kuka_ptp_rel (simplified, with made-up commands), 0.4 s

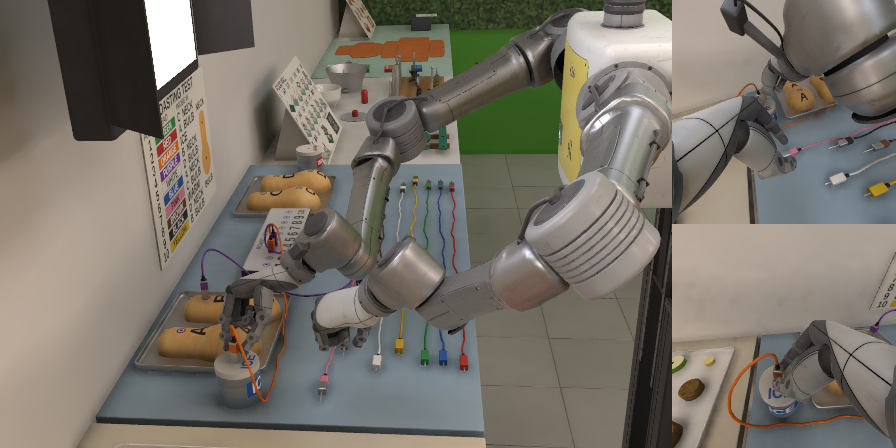R joints 75 -2 -94 65 21 -59 145, 678 295 100, 21 56 -80, 94 -35 1, 5, tips 16 36 133, 17 66 135, 7 49 68, -11 46 60. L joints 42 87 -86 128 2 -26 115, 503 284 106, 0 -42 -91, -100 1 0, 12, tips 15 -30 134, 16 -71 136, 7 -47 80, -11 -43 71. Torso joints 807. Base. Camera 359 1365 801, 12 -90 -41, -99 -11 -5

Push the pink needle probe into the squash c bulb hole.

R: PTP_REL {A1 3.51, A2 7.87, A3 2.18, A4 15.25, A5 2.93, A6 -7.90, A7 -0.57}
R: GRIP(11.8)
R: SET_thumb({thumb_x 0.1, thumb_y -2.0, thumb_z 1.3})
R: SET_index({index_x 0.4, index_y 0.2, index_z 1.2})
R: SET_middle({middle_x 0.1, middle_y -1.1, middle_z 9.1})
R: SET_ring({ring_x 0.0, ring_y -2.1, ring_z 10.1})
L: PTP_REL {A1 2.96, A2 -0.95, A3 -2.50, A4 1.64, A5 2.01, A6 -5.55, A7 -3.01}
L: GRIP(12.3)
